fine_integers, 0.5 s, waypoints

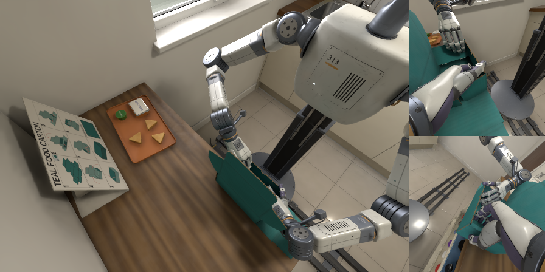R 379 -92 936, 0 10 -99, 2 99 10, 38, tips 15 20 124, 21 73 125, 4 74 125, -12 69 121, -27 72 109. L 386 124 906, -50 -2 -87, 9 99 -7, 9, tips 69 -87 87, 29 -108 120, 6 -115 127, -18 -108 122, -41 -92 105. Base. Camera 777 64 1724, -39 -37 -84, -74 68 4
37909,-9245,93648,278,31350,1614,3798,1550,2047,12412,2127,7263,12521,438,7428,12486,-1237,6945,12147,-2742,7156,10944,38554,12350,90578,-1402,-26185,647,909,6934,-8719,8709,2871,-10768,11968,557,-11487,12747,-1777,-10826,12182,-4069,-9211,10487,0,0,0

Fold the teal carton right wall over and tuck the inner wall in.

38068,-9663,93048,135,31336,-990,1415,1658,3079,12293,2062,6586,12477,437,7115,12486,-1239,6936,12151,-2742,6855,10944,38498,12608,89737,-1190,-25976,471,776,6228,-8867,9019,2876,-10772,11964,556,-11507,12741,-1778,-10773,12214,-4064,-9216,10483,-2,-23,2
